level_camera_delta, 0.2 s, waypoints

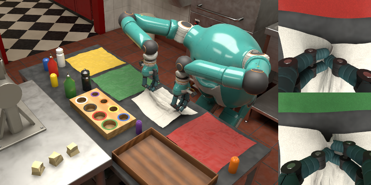R 57 854 1251, 1 100 0, 78 -1 63, 0, tips 0 5 141, 12 15 144, -12 12 146. L 192 853 1093, -1 100 0, -78 0 -62, 0, tips 0 8 144, 12 -1 144, -12 -1 145. Base. Camera 902, 0 57 82, 100 0 0

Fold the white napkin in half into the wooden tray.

R500498501500500500500t500519486i500486494m500477489 L500499500500500500501t500475485i500517490m500520488 B500500500
